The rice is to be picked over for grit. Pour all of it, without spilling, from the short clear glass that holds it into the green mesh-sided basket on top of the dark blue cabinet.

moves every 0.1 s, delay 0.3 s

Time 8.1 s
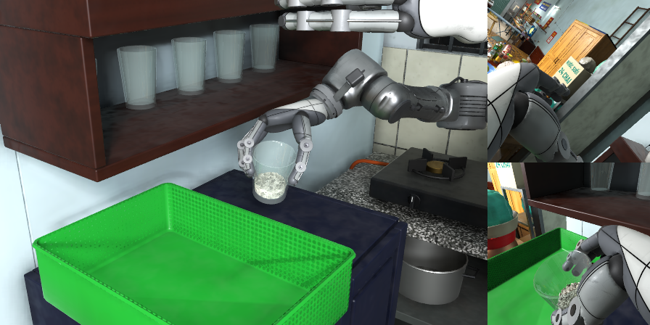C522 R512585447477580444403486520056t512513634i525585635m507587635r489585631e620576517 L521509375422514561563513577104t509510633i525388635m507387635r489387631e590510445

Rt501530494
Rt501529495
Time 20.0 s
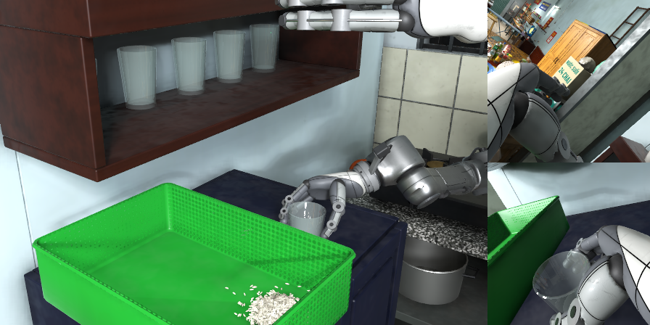C522 R531622468453559434418500558070t511507634i525593636m507594636r489593632e649620530 L521509375423514562563513576104t509510633i525388635m507387635r489387631e590510445

R517479523t499491499i500509499m500511499r500510500e513483524
R520474527t499493499i500507499m500507500r500508500
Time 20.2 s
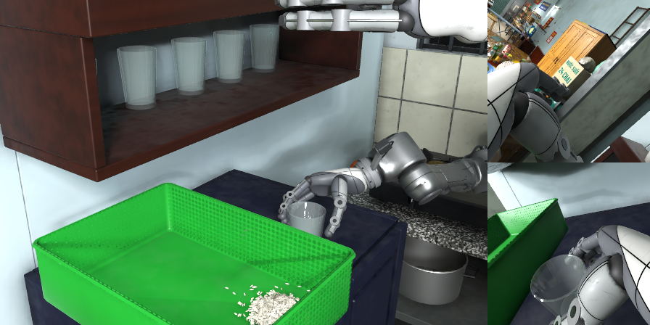C522 R532620470453559434418500558083t511501634i525600636m507601636r489600632e649620531 L521509375423514562563513576104t509510633i525388635m507387635r489387631e590510445

R522472529m500503500
R522473528
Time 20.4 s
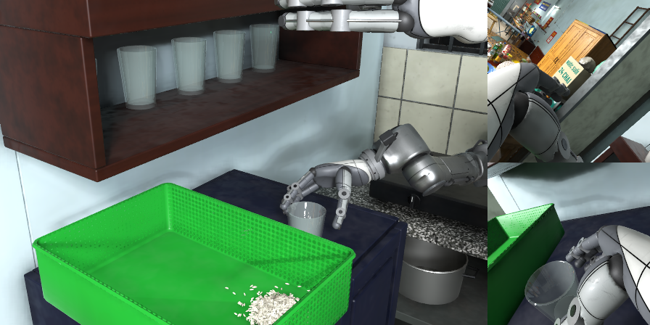C522 R536616474453559434419500558096t509495634i525607636m506608636r489607632e652618535 L521509375423514562563513576104t509510633i525388635m507387635r489387631e590510445

R519476525
R515480520
